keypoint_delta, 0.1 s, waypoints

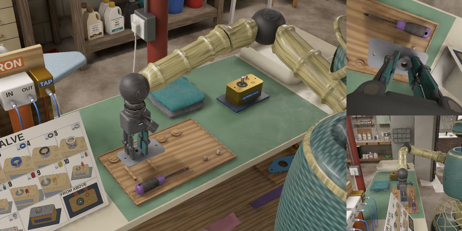R -94 937 1066, 0 100 0, -82 0 -57, 33. Base. Camera 1043, 2 60 80, 100 -3 0

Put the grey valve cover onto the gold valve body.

R526453529496499497504500503 B500500500
